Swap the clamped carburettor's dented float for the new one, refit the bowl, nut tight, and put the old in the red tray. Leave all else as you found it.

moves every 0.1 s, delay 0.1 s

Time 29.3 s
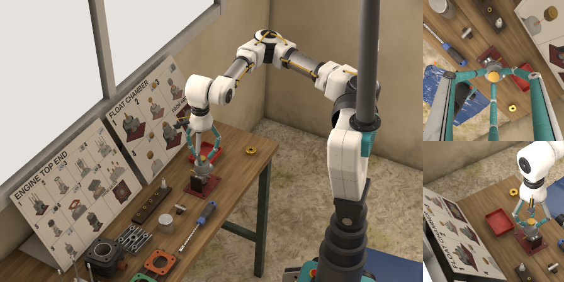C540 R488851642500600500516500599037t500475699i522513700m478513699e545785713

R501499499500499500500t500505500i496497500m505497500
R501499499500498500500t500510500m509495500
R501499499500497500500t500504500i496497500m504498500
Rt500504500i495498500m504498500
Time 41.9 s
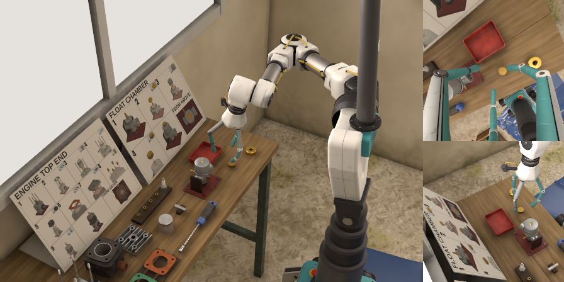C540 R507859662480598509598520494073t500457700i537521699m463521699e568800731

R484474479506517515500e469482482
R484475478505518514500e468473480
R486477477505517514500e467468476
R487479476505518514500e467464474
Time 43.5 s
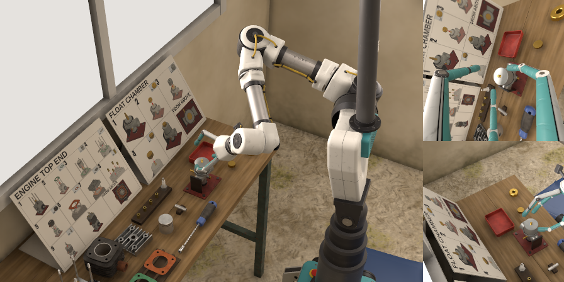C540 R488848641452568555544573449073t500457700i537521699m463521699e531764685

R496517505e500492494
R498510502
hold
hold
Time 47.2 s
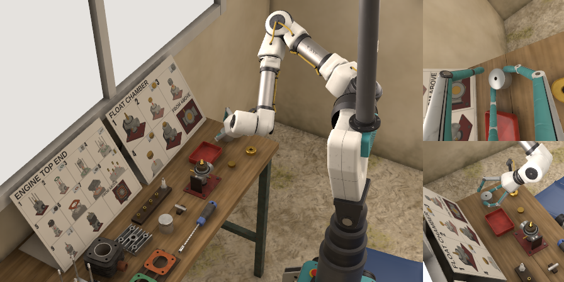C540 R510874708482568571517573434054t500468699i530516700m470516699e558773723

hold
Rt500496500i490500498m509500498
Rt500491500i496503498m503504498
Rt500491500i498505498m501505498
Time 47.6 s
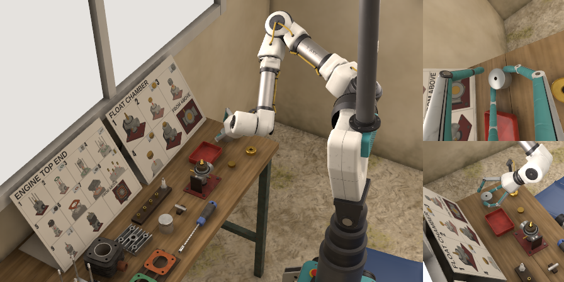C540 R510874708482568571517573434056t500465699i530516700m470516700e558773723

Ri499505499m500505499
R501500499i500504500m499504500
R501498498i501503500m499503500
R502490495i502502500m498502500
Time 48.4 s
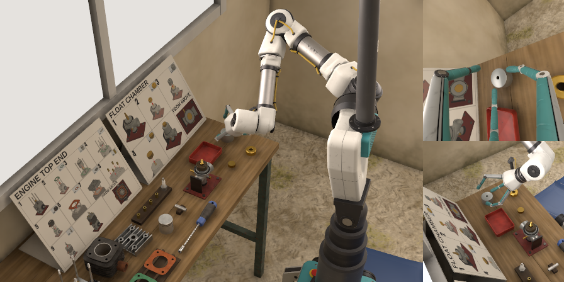C540 R510868704481568571517573434071t500458699i535522699m464522699e557768721

R491461447500492500500
R487463439500490500500
R485466436501489500500e471477461
R483469433501488500500e471471455
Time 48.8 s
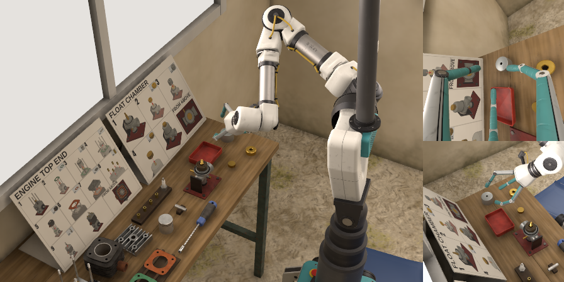C540 R507855687475568569523573436072t500458699i537521699m464521699e549761711

R482471432500488500500e474464446
R482475432500488500500e476471447
R480478432500489500500e479471444
R479483433500489499500e482474443
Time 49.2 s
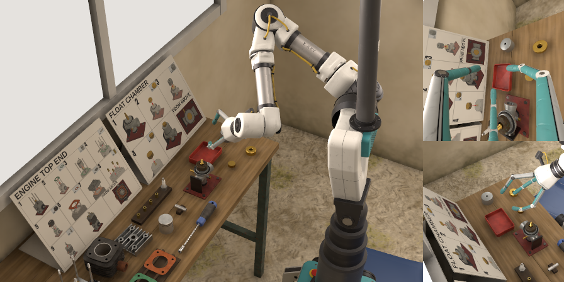C540 R500846665465568565532574440072t500458699i537521699m464521699e540751693

R477489436499489500500e484482447
R478499446499491500500e484496457
R480509460499493500500
R484519479
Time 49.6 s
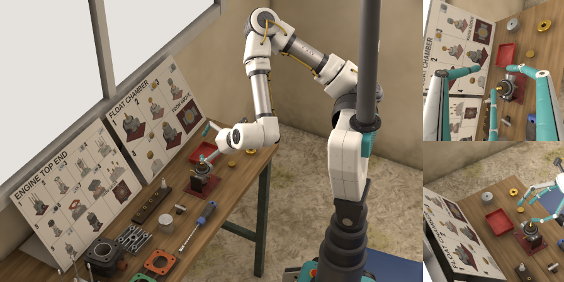C540 R492843644459568561538573444072t500458699i537521699m464521699e535747676

R488525494
R491527504
R493525507
R496518505
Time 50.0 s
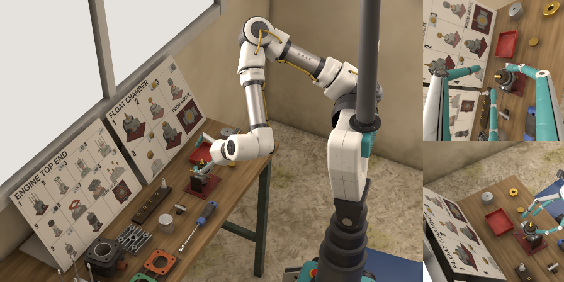C540 R488852642457568559540573444072t500458699i537521699m464521699e532753675

R498510503
hold
hold
hold
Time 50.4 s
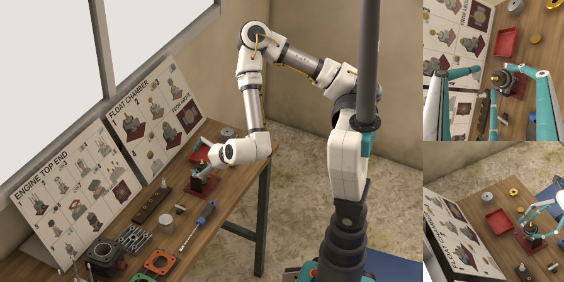C540 R487856643457568559540573444072t500458699i537521699m464521699e531755675

Rt500503500i498498500m502499500
Rt500508500i493496500m507496500
Rt500512500i490494500m510494500
Rt500512500i490494500m510494500
Rt500502500i497498500m503498500
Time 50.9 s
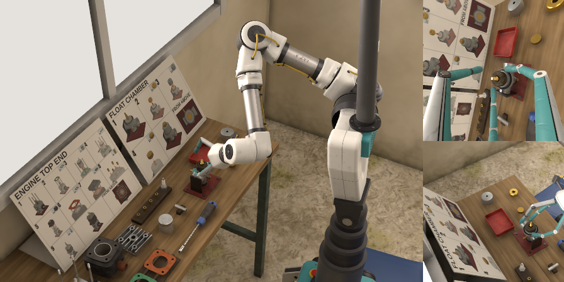C540 R487856643457568559540573444053t500468699i529517699m472517700e531755675

Rt500506499i492495498m508495498
Rt500503500i496498500m503498500
R500498499t500504499i496498499m504498499
R500490499t500504499i492496498m508496498
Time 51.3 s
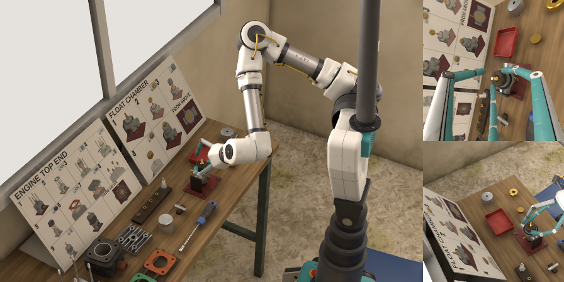C540 R487856643457568559540573444042t500475699i525514699m475514699e531755675

R500481499
R501472499t500504499i491496498m510495498
R502468500m509496498
R508473502501501500500
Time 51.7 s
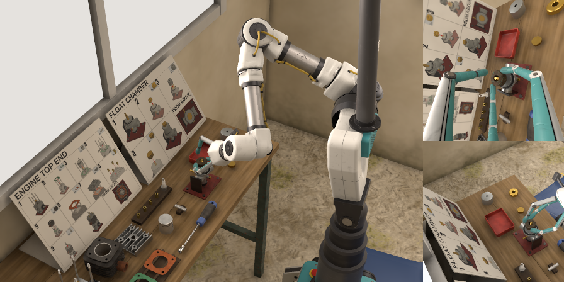C540 R487850643457568559540573444037t500479698i525511699m476511699e533750677

R518481504501503500500t500495502i497502501m502503501
R533496507500507500500e505493503
R546510511500511500500m503504501e501499502
R552524513500514500500i496500500
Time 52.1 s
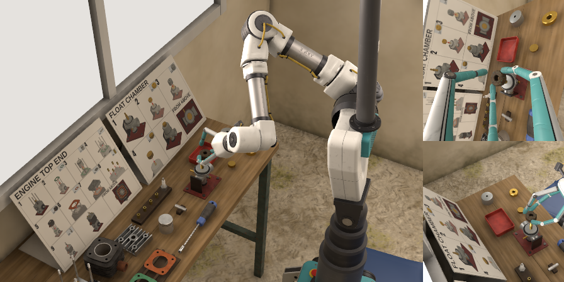C540 R493845645460568561537573443042t500475699i525514700m475513700e536747678

R553534513501515500500i495500499m504500499
R547544512501516499500m505499499
R540551510500516499500i494499499
R528553507500514500500i494499499m506498499
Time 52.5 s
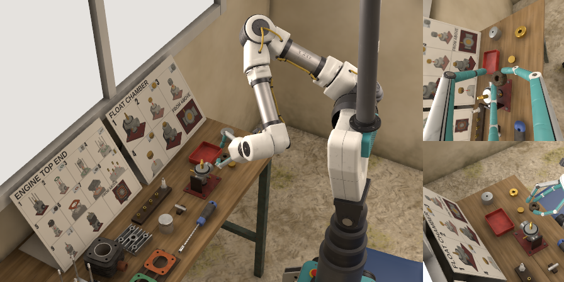C540 R511857651470568567527573438042t500475699i525514700m475515700e531755676

R518550504500512500500
R510541501i493499498m506498498
R505532499i493498498m507498498
R503520499m507498498
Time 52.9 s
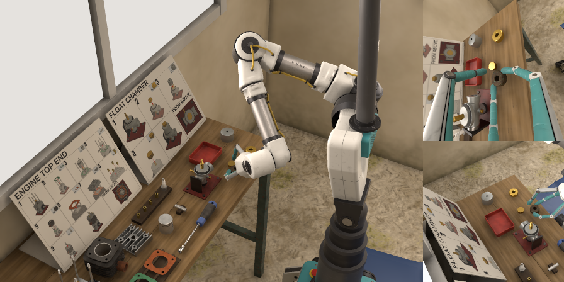C540 R517873653479568570519573435042t500475699i524514700m475514700e526767672

R501511499i493498498m508498498
Ri492498498
Rm509498498
Rm509498498
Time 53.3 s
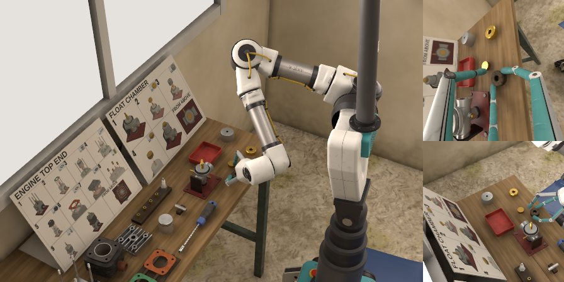C540 R518877653479568570519573435041t500475699i524513699m476513699e525769672

Ri491499498
Rm509498498
Ri490499498m510498498
R501499499500501500500t500493500i496503499m504502499
Rt500490500i500505499m500505499
Ri501506499m499505499
Ri502506499m498505499
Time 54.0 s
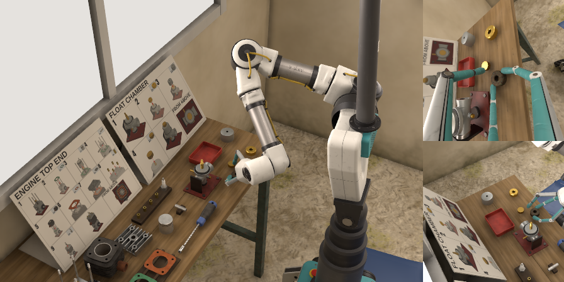C540 R518877653480568570519573434049t500466699i525516699m475515699e525769672

R500499499i502503500m498503500
Ri504500501m497501501
Ri504498501m496499501
hold
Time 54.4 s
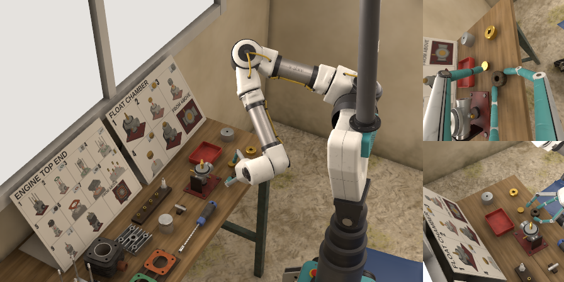C540 R518877653480568570519573434056t500465699i528519699m472519699e525769672

R501493499
R501484499
R500474501498500500500
R499468505495500499500
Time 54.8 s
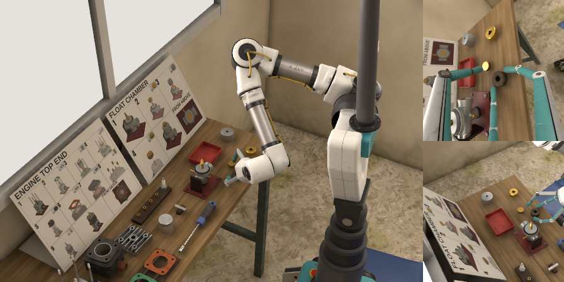C540 R518874653480568570519573434057t500465699i530518699m470518699e526766673

R497470513490500497500
R493477523484500495500
R489485530480500494500
R487492534477500494500
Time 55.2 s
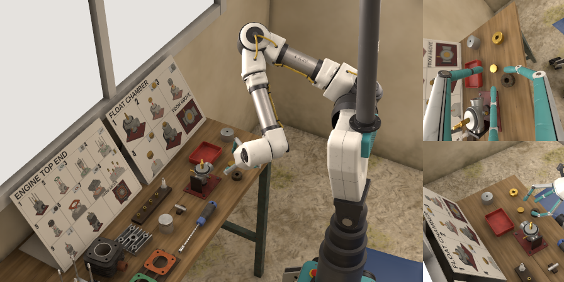C540 R516866657483578561521563425057t500465699i530518699m470517699e537758693

R488497535477500494500
R493501535477500494500e563508573
R503503535477500494500e568511567
R517505534477500494500e574514562
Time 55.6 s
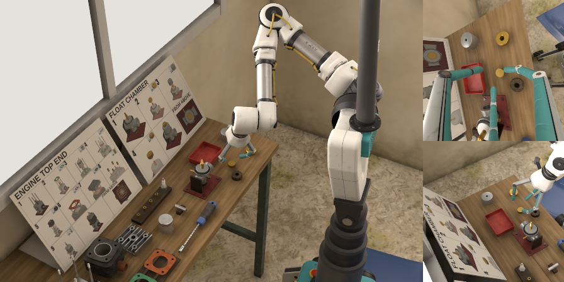C540 R513867668490592538525539412057t500465699i530518699m470517699e557760718

R531507533477500494500
R542509532478500494500
R543510530480500495500
R537510525484500496500
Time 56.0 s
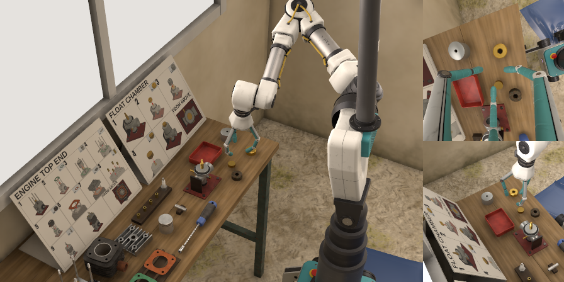C540 R523870678497599512527513405057t500465699i530518699m470517699e584767736

R525509518489500497500
R513506510
R505503503
hold
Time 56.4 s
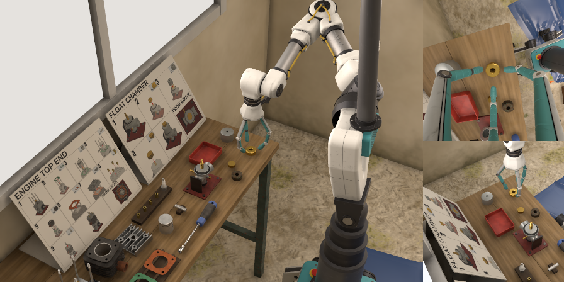C540 R532873683500600500528500404057t500465699i530518699m470517699e597772741

hold
hold
hold
hold
R501504501
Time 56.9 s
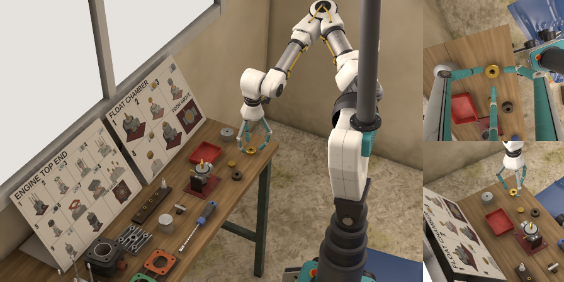C540 R532873683500600500527500404057t500465699i530518699m470517699e597772741

R502509503
R502513504e507516504
R502513503e506517504
R501511501e505516504
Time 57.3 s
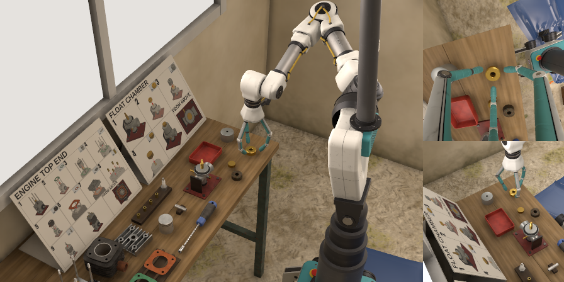C540 R532877684500600500527500404057t500465699i530518699m470517699e597775742

R501508500e503510502
R500504499
hold
hold
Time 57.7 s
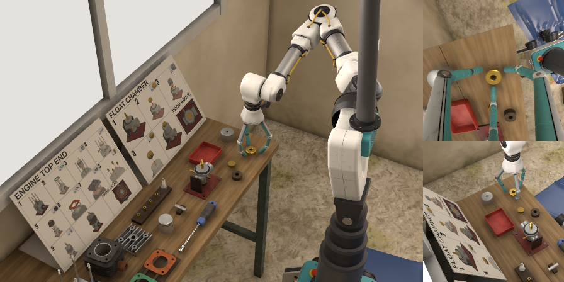C540 R532879685500600500527500404057t500465699i530518699m470517699e597778742

hold
hold
hold
Rt500505500i496497500m505497500
Rt500511500i491494500m509495500
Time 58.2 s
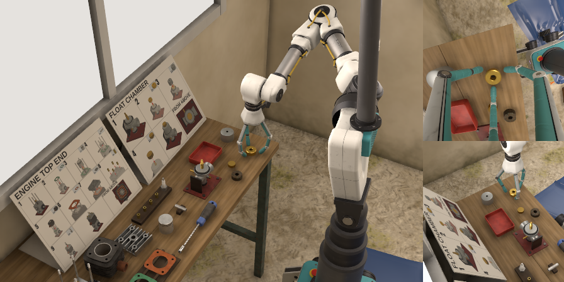C540 R532879685500600500527500404055t500466699i529517699m471517699e597778742

Rt500512500i490494500m510494500
Rt500502500i498499500m502499500
Rt500506498i492496498m508495498
R500497499t500511496i486492495m514492495
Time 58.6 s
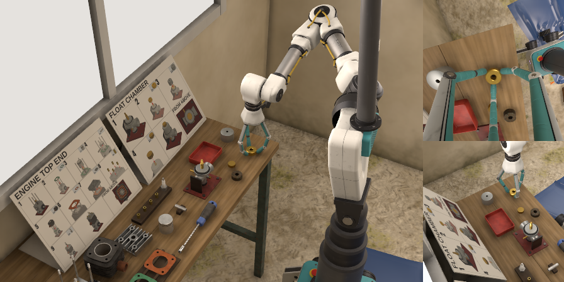C540 R532879685500600500527500404038t500475699i522512699m478513699e597778742

R500489498t500514496i482490494m518490494
R498478497
R491466490
R483458482
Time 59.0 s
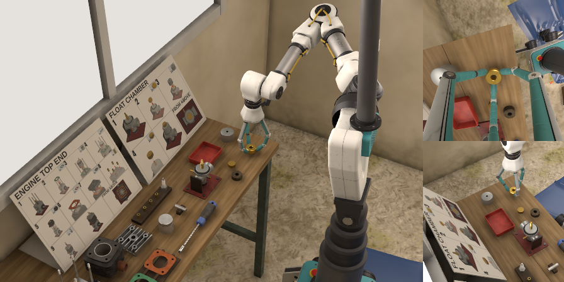C540 R532874684500600500527500404035t500477698i521512699m479512699e597775742

R472456472e467472486
R465458465e457470481
R460462460e452470477
R457465458e449473472
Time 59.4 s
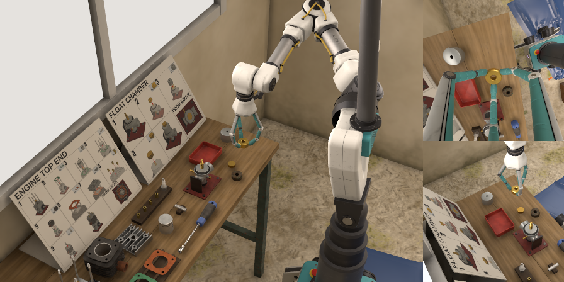C540 R521860674500600500527500404035t500477698i521512699m479512699e584765736

R455469456e449478470
R454473455e451481468
R454476454e452486466
R454478454e453488463
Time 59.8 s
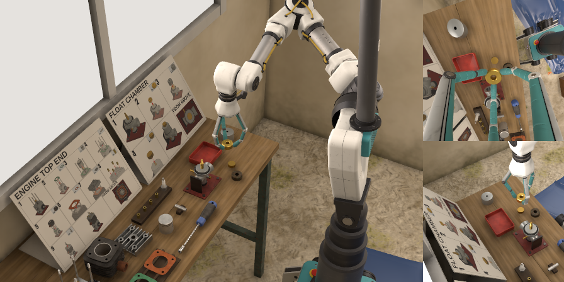C540 R506851660500600500527500404035t500477698i521512699m479512699e567758724

R455482456e456492463
R458486459e460494463
R466493466
R474498474
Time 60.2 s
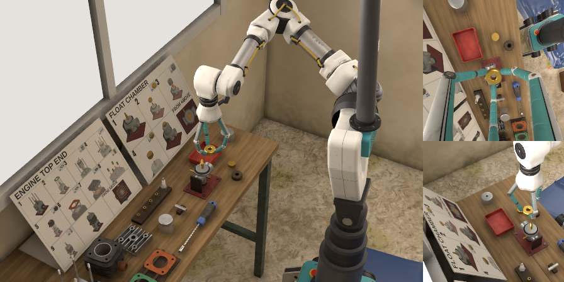C540 R491846646501600500527500404035t500477698i521512699m479512699e552755711

R485501484
R493502492
hold
hold
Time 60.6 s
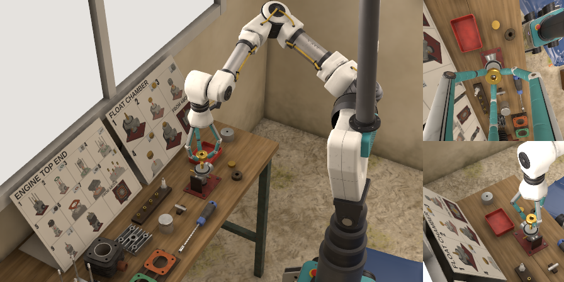C540 R487847642500600500527500404035t500477698i521512699m479512699e549756708

hold
R501505499
R501510499
R501517499
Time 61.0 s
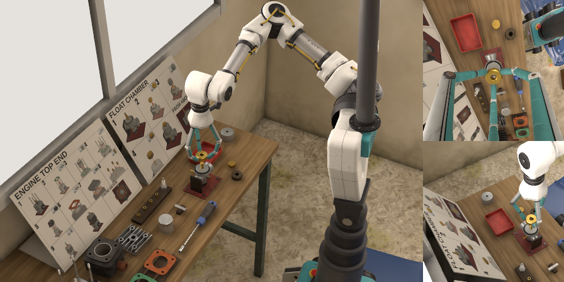C540 R488848642500600500527500404035t500477698i521512699m479512699e548757708

R500520499
R501523498e497511502
R501523498e496511501
R501516499e496507500
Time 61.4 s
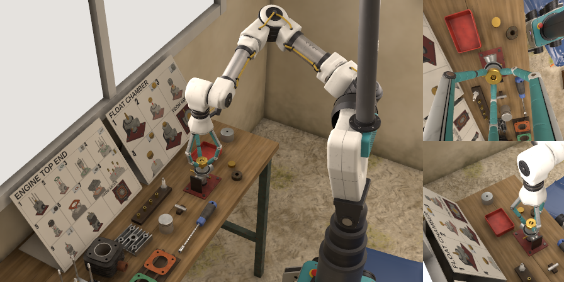C540 R488856642500600500527500404035t500477698i521512699m479512699e547760708

R500509499
hold
Rt500511497i483492494m517490494
hold
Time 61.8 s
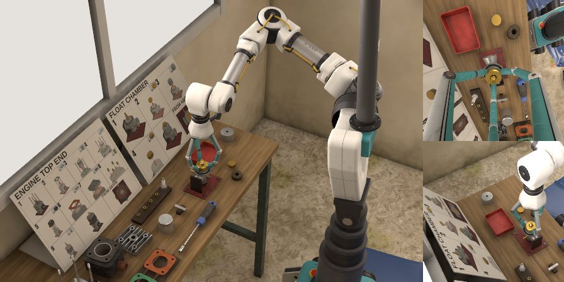C540 R487858642500600500527500404035t500477698i521512699m479512699e546761708

hold
Rt500508498i487494496m513492496
Rt500503499i496498499m504498499
Rt500499500i501500500m500501500
Rt500499500i501500500m499501500
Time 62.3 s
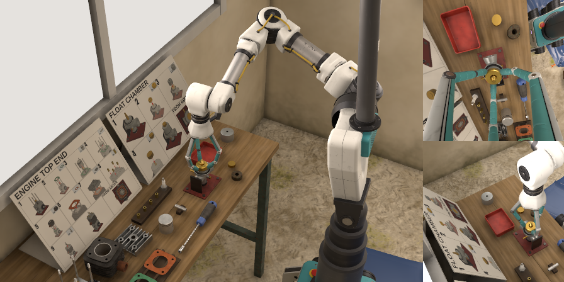C540 R487858642500600500527500404036t500476698i521513699m478512699e546761708

Rt500498500i502501500m499501500
R501497499t500498500i502501500m498501500
R501488499t500494500i505503500m495503500
R502479500t500488500i510506500m490505500
